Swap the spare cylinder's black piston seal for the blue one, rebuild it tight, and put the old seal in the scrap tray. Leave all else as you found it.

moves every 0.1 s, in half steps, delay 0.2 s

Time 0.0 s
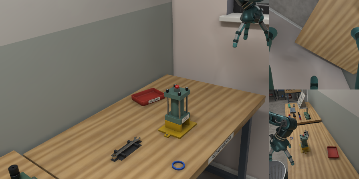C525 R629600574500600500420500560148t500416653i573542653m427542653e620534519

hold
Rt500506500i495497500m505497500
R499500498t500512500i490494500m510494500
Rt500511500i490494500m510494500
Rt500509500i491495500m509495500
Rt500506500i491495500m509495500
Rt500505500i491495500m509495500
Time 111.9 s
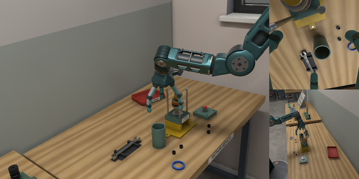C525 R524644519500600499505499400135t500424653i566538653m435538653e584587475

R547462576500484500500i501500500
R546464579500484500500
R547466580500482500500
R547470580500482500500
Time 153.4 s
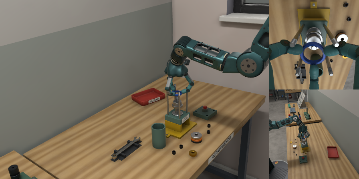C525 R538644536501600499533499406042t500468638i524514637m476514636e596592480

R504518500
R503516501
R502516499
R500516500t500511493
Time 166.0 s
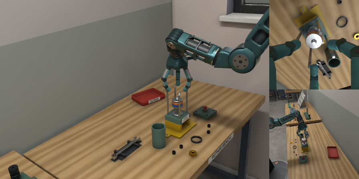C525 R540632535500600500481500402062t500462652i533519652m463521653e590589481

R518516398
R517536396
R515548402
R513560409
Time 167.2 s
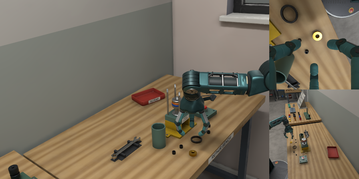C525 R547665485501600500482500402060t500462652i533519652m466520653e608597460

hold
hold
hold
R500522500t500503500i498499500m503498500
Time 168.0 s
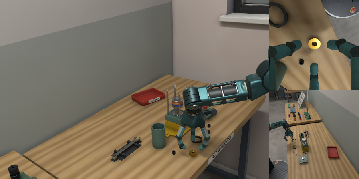C525 R547677484500600500482500402053t500465652i530518652m469518653e604597461

R500524500t500505500i496498500
R502514499t500505500i496498500m505497500
R500508500t500505500i496498500m505497500
Rt500505500i496498500
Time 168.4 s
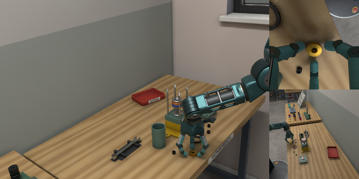C525 R546684483500600500482500402042t500471652i526515652m474515653e602596461

Rt500505500i496498500m505497500
Rt500505500i496498500m505497500
Rt500505500i496498500m505497500
Rt500500499i499500500m505497500
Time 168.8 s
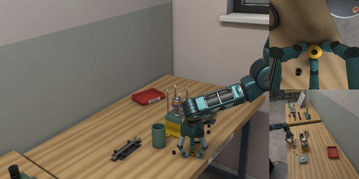C525 R546684483500600500482500402031t500477653i522513652m480512653e601596461

Rt500499500m502499500
Rt500505498i494496497m505497497
Rt500510496i489493495m510494494
hold
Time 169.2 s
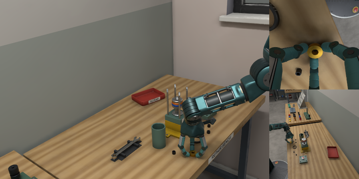C525 R546684483500600500482500402027t500478653i521512653m483510653e601596461

Rt500508497
R500498500m509495496
R500482500i489494495
R501462502500498500500
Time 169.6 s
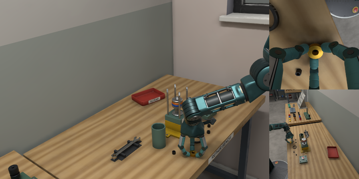C525 R546684483500600500482500402025t500480652i521512652m484509652e601596461

R500440504500492500500
R500420506500488500500
R500408515500484500500t500510496i487493494m511494494
R495406526500482500500t500511496i486492494m512493494
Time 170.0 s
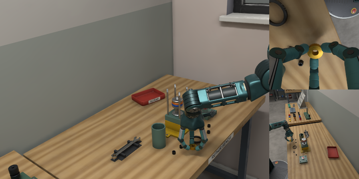C525 R546674484500600500485500401025t500480652i521512652m484509652e605597461

R493408537499482498500t500511495i485492493m513493493
R492414546499482498500i485492493
R490418556500482500500i485492493m513493494
R488424563502482499500i485492493m513494494
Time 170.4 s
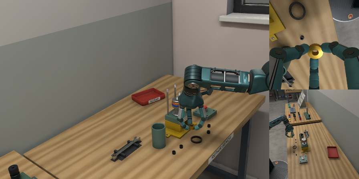C525 R545651492500600499500499400024t500480652i521512652m484509652e610598462

R487430572502482499500
R487438576500482500500
R485444583500482500500
R485452588500482500500
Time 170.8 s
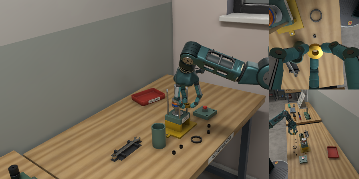C525 R543638505500600500512500401024t500480652i521512652m484509652e606597465

R484464590500482500500i484492493m513494494
R483476593502482499500i484492493m513494494
R486502585503484501500i484492493m513494494
R489526569501486502500i485493493m513494493
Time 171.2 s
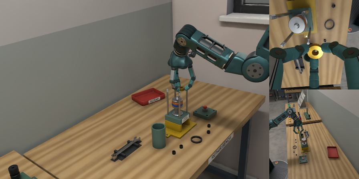C525 R540628524501600499525499403024t500480652i520512652m484509652e598594474

R494546539i485493493m513494493
R498554512i484493493m513495494
R501552497i484493493m513495494
R500542496503498501500i484493493m513495494
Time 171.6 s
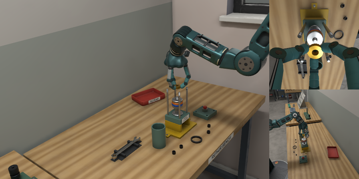C525 R538635537500600499533499406024t500480652i520512652m484509652e595591481

R499524498i484493493m513495494
R500508500500500500500i484493493m513495494
Ri484493493m513495494
Rt500511495i484493493m513495494
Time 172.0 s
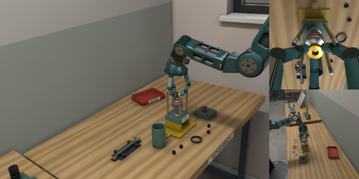C525 R538642536500600500534500406024t500480652i520512652m484509652e596592480

R500500500i484493493m513495494
R500506500i484493493m513495494
R500514500i484493493m513495494
R500516500i484493493m513496494
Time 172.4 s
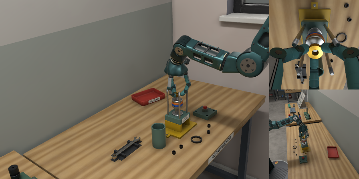C525 R538643536500600500534500406024t500480652i520512652m484509652e596592480

R500516500i484493493m513496494
Ri484494493m513496494
Ri484494493m513496494
Ri484494493m513496494
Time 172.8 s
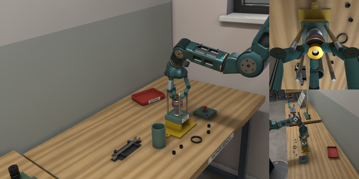C525 R538645536500600500534500406024t500481652i520512652m484509652e596592480

Ri484494493m513496494
Rt500508497i488495495m510497496
R502504499t500503499i496498499m503499499
R503502497t500499500i501500500m499500500
Rt500499500m499501500
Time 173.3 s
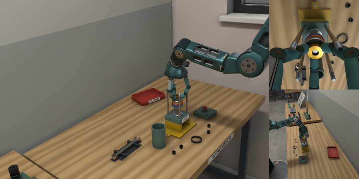C525 R538645536500600500534500406024t500480652i521512652m484509652e596592480

Rt500499500i502501500m499501500
Rt500498500i502501500m498501500
Rt500494500i505503500m493504500
Rt500487499i509505500m489507500
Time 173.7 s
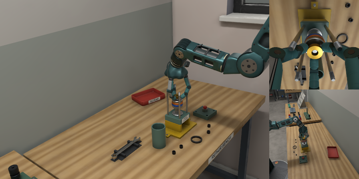C525 R538645536500600500534500406029t500478653i522513652m482510652e597592479

R503500503t500483499i513508500m485509500
R512500515t500483500i515509500m484509500
R524502527t500483500i516509500m483510500
R537502539t500480500i519511500m483510500
